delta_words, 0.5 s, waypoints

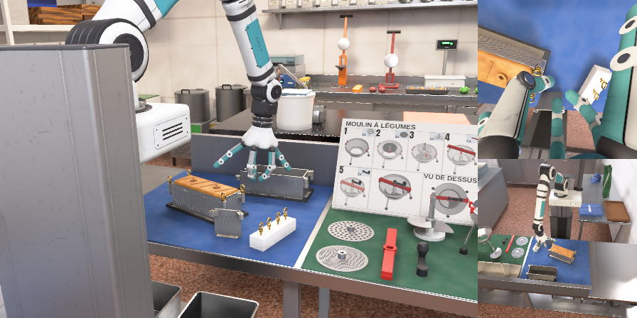R 40 408 1190, -13 99 -2, 22 1 -97, 26, tips 0 -21 147, 113 -37 129, 12 17 147, -13 17 147, -112 -36 129. Base. Camera 552, -1 29 96, 100 2 0

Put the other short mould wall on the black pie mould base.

R left 81 down 17 near 87 tipnear 8 cw 24 tipleft 15 open 1i500500500m500501500r500501501l500500500
